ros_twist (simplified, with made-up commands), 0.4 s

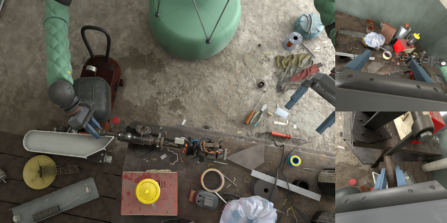R 835 -273 478, 48 60 -64, 79 1 61, 23. L 707 377 755, 79 -45 -42, -37 -89 25, 110. Camera 927 19 1501, -21 -4 -98, -18 98 0

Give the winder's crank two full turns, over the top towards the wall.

right_twist: {linear: {x: -0.149, y: -0.001, z: 0.133}, angular: {x: 0.00, y: 0.01, z: 0.00}}
right_gripper: {position: 0.020}
left_twist: {linear: {x: -0.001, y: 0.001, z: 0.001}, angular: {x: 0.00, y: 0.00, z: 0.00}}
left_gripper: {position: 0.110}
